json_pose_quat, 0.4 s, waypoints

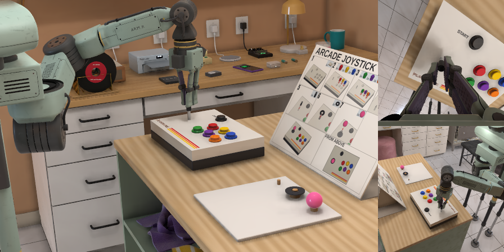R 679 142 120, 0 0 -100, 47 -88 0, 12. Base. Camera -41 -1439 602, 39 87 -31, 90 -43 -5
{"arm": {"position": [0.679, 0.142, 0.120], "rotation": [0.000, -0.971, -0.241, -0.001], "gripper": 0.012}, "base": [0.000, 0.000, 0.000]}

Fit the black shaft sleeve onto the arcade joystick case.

{"arm": {"position": [0.679, 0.142, 0.096], "rotation": [0.002, -0.971, -0.239, 0.000], "gripper": 0.000}}
